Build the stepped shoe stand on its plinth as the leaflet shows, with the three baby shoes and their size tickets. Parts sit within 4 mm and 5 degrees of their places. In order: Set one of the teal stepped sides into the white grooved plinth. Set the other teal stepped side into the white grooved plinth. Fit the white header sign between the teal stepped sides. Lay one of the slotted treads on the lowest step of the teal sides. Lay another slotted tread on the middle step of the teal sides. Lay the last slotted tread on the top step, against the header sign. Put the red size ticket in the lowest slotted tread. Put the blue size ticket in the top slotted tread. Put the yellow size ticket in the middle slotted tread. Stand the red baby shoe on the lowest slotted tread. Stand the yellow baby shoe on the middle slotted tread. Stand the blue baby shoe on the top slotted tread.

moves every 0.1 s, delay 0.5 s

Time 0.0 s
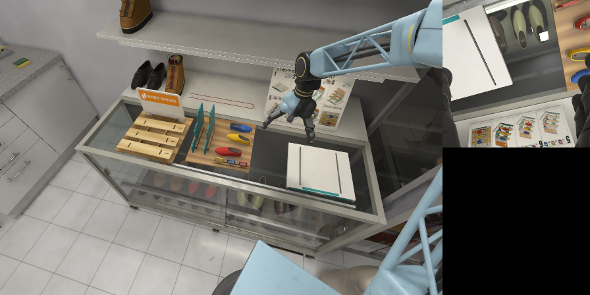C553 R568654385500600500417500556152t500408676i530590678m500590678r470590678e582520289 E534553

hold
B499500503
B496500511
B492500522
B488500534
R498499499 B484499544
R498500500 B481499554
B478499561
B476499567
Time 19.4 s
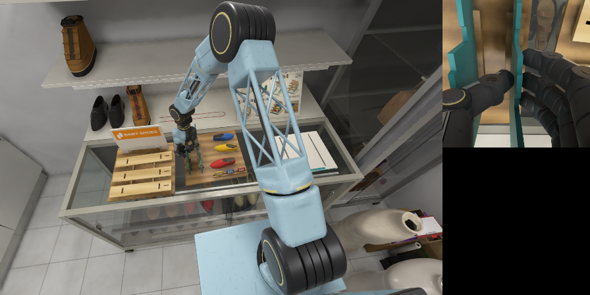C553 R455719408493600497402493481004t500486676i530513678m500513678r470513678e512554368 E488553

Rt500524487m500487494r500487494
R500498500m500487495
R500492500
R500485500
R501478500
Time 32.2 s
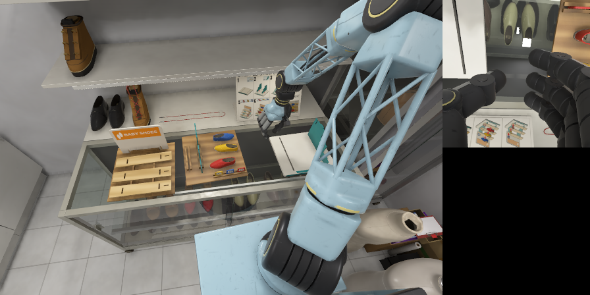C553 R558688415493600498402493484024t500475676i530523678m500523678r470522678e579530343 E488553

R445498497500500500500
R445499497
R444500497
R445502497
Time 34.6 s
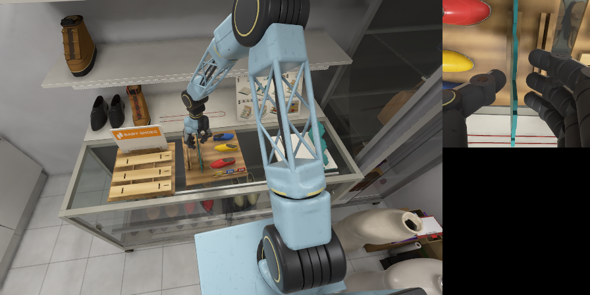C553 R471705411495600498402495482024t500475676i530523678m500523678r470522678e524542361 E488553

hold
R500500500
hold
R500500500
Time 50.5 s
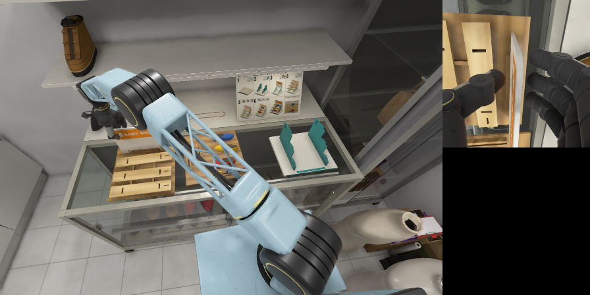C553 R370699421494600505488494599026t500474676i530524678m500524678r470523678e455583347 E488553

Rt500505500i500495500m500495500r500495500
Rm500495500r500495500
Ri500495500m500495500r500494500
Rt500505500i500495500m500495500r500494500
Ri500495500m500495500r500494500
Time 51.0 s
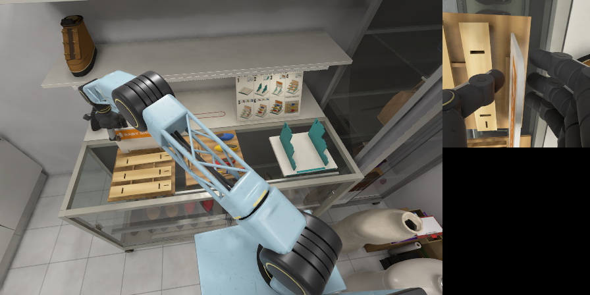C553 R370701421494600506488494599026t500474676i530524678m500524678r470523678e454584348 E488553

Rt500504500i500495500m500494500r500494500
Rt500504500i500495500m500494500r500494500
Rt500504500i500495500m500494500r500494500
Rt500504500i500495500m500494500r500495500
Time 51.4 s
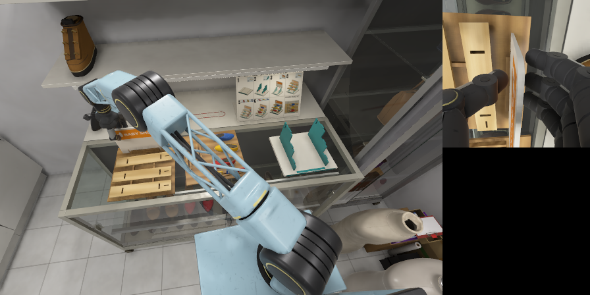C553 R370701421494600506488494599016t500478676i530518678m500518678r470518678e454584348 E488553

Rt500501500i500498500m500499500r500498499
Rt500509496i500496498m500496498r500494497
Rt500518491i500492496m500491495r500490495
Rt500525487i500488494m500487493r500486493
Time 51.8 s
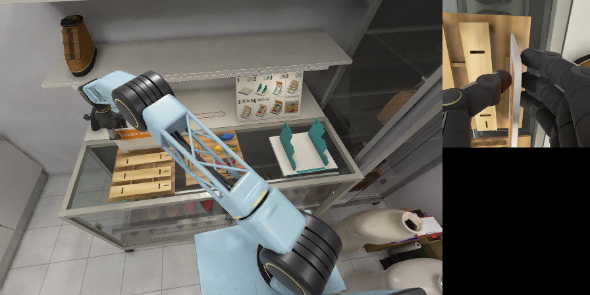C553 R370701421494600506488494599006t500483676i530513678m500512678r470511679e454584348 E488553

Ri500489495m500488494
Rm500488495r500486494
R500498500
R500492500
R500485500
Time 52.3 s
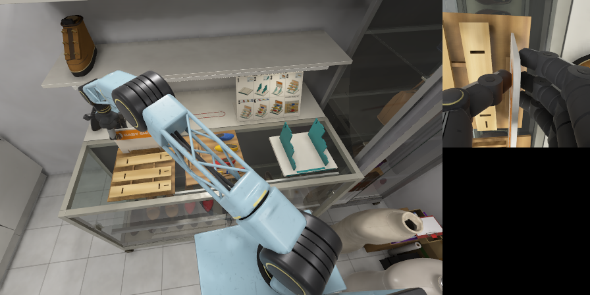C553 R370701421494600506488494599001t500484675i530509678m500509678r470509678e454584348 E488553

R501479500
R501476500
R501478500
R501484499
R500491500
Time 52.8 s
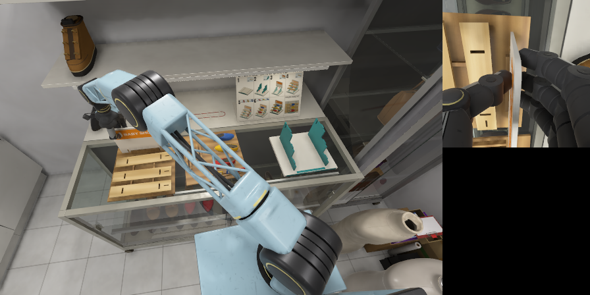C553 R370699421494600506488494599000t500485675i530509677m500509678r470509678e455583347 E488553

hold
hold
R501500499500500499500
R501499499
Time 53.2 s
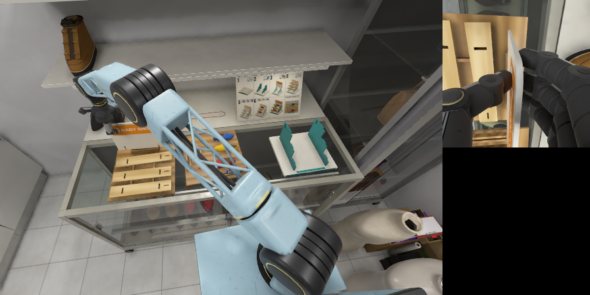C553 R370691421493600506488494599000t500485675i530509677m500509678r470509678e456579347 E488553

hold
R500498500500500499500
hold
hold
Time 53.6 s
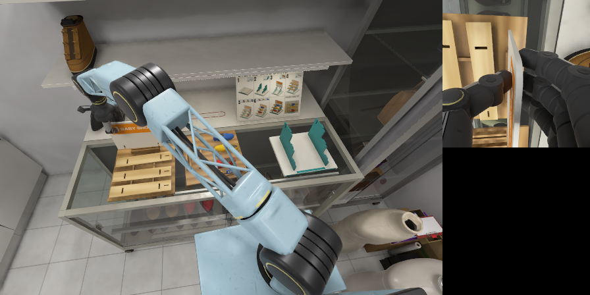C553 R370690421494600506488494599000t500485675i530509677m500509678r470509678e456578346 E488553

hold
R512497501
R524495502
R538492503
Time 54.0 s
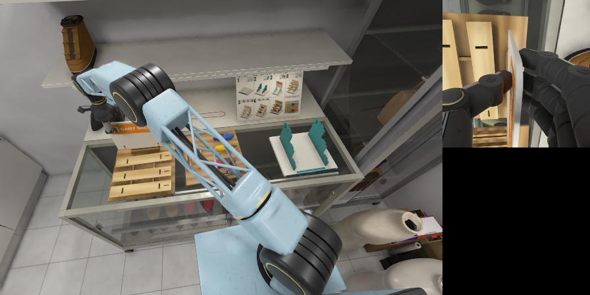C553 R370690421494600505488494599000t500485675i530509677m500509678r470509678e456578346 E488553

R547490503
R553489505
R556488505500499499500
R557488505
R557487504500500498500i500490496m500487494r500485493
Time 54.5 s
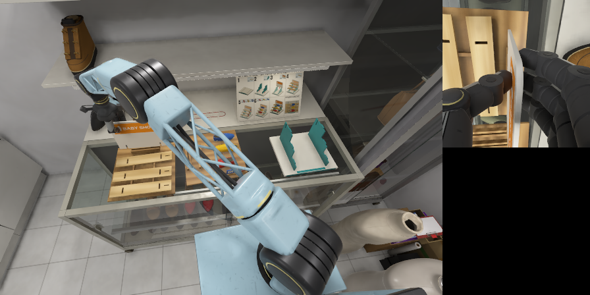C553 R375689421494600506488494599000t500485675i530509677m500509678r470509678e459574346 E488553

R556487504
R556487505
R557487505
R557487505
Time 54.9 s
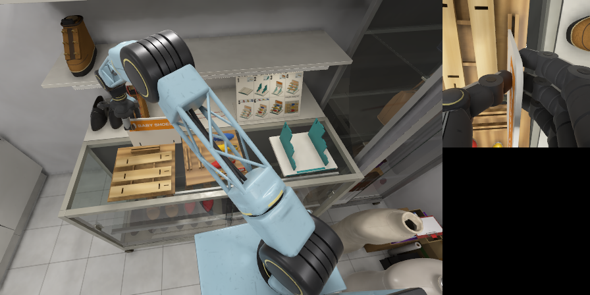C553 R395685423494600506487493599000t500485675i530509677m500509678r470509678e470558346 E488553

R556486505500499498500
R555486505
R555486505
R556487504500500499500
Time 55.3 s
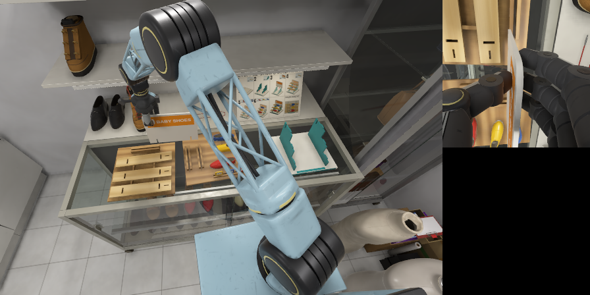C553 R419680425494600506487493599000t500485675i530509677m500509678r470509678e484545345 E488553

R557487504
R556487505
R556486505500500498500
R556487505
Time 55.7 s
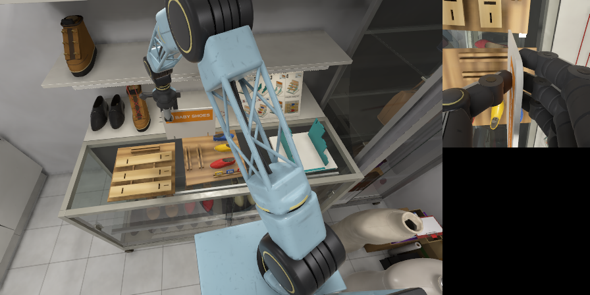C553 R443674427495600507486493599000t500485675i530509677m500509678r470509678e497536344 E488553

R556487505
R556487505500500499500
R556487505
R556488504
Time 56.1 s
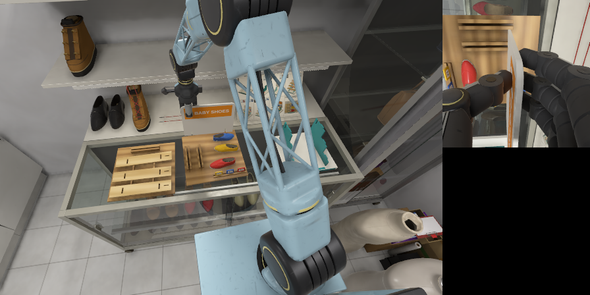C553 R466669428495600507486492599000t500485675i530509677m500509678r470509678e510528342 E488553

R556488505501500498500
R557488505
R556488505
R556489505
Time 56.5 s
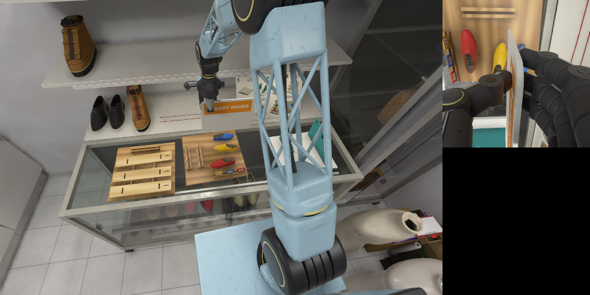C553 R490664430495600507486492599000t500485675i530509677m500509678r470509678e522523338 E488553

R557490505500499499500
R557490505
R557490505
R557492505
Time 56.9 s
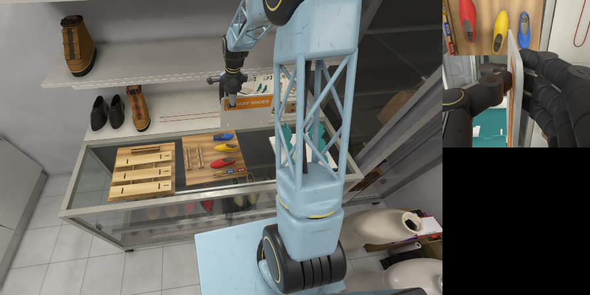C553 R513659432496600508486491599000t500485675i530509677m500509678r470509678e532519335 E488553

R557493504500500498500
R557494505
R557496505
R557499505501500499500
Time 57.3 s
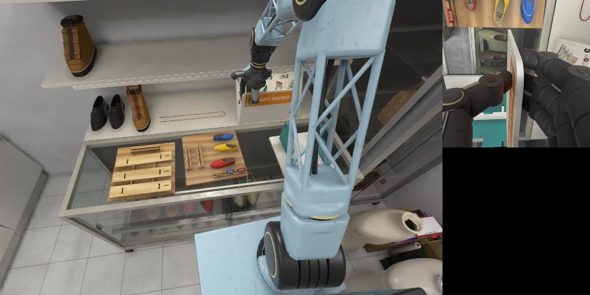C553 R537655434496600508485491598000t500485675i530509677m500509678r470508678e542518334 E488553

R556503505
R553507504i500491496r500484492
R543511504
R533513504
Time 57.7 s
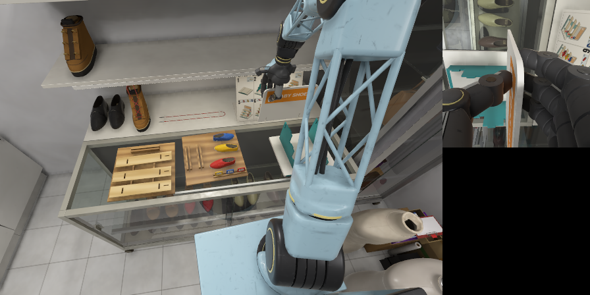C553 R561652436496600508485491598000t500485675i530509677m500509678r470508678e551518334 E488553

R522513503
R513512501
R506508500
R502503500
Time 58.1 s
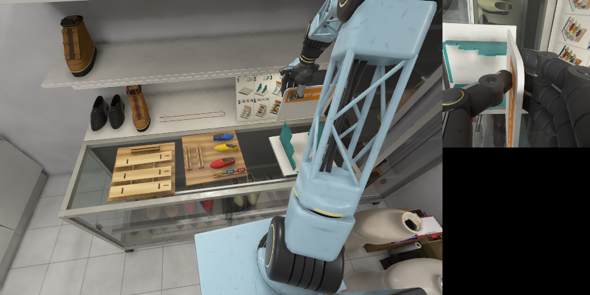C553 R585653438496600509485491598000t500485675i530509677m500509678r470508678e561521337 E488553

hold
hold
hold
hold
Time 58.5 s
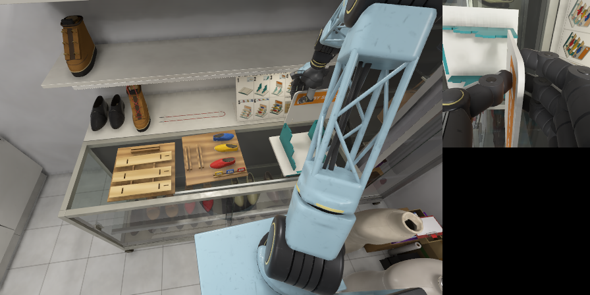C553 R595659439496600509485491598000t500486675i530509677m500509678r470508678e566525341 E488553

R499499500
hold
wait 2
R494500499500499499500
R489502499
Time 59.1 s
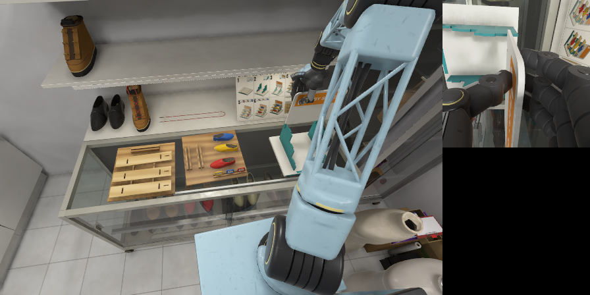C553 R596660439497600509485491598000t500486675i530509677m500509678r470508678e567526342 E488553

R486502499501499499500
R488502499501499499500
R491501499
R493501499
hold
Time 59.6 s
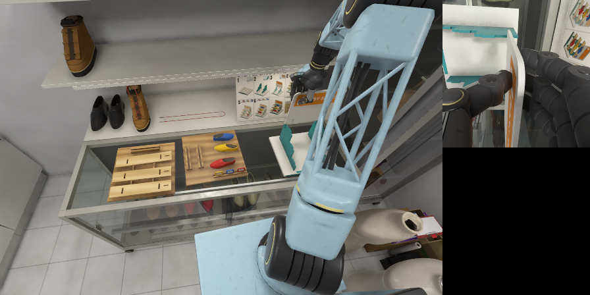C553 R594660439497600509484491598000t500486675i530509677m500509678r470508678e566525342 E488553

R498500500
hold
R500499500
R500500500
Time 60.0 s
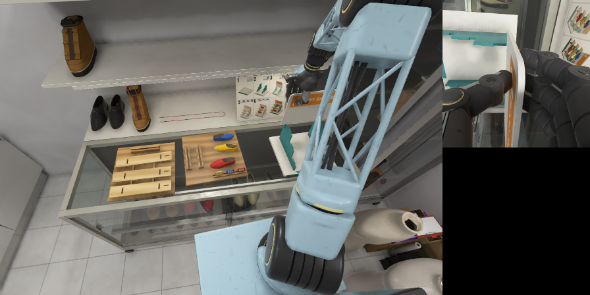C553 R590661439497600510483490598000t500486675i530509677m500509678r470508678e564525341 E488553

R500504499
R500508499
R500511500
R500512500
R500511500
